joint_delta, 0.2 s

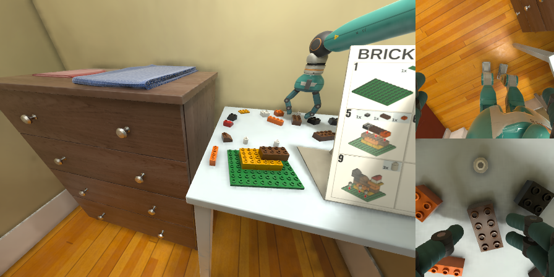R joints -3 86 0 66 -86 75 -34, 279 -716 41, -1 1 -100, -99 -13 1, 47, tips 0 -33 145, 12 32 146, -12 31 146. L joints 109 60 -49 114 -61 111 -4, 348 132 389, 0 0 -100, 0 -100 0, 126, tips 0 75 145, 12 -74 147, -12 -74 147. Torso joints 466. Base. Head -46 32. Camera 170 -64 256, 59 -61 -53, -72 -70 0

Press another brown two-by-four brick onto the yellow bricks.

R516485483493488491499499t500500500i500500500m500499500 B500500500 E501500
